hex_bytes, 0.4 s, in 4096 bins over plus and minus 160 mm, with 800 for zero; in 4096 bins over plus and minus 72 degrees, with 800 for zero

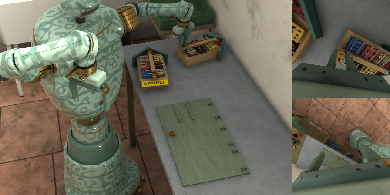R -189 806 886, 0 100 1, -87 -1 49, 110. L 172 1158 1707, 0 100 0, 81 0 59, 24. Base. Camera 1262, -1 67 74, 100 2 0

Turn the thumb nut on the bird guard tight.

8008008008008008000008037F98028017FA629AFE800800800
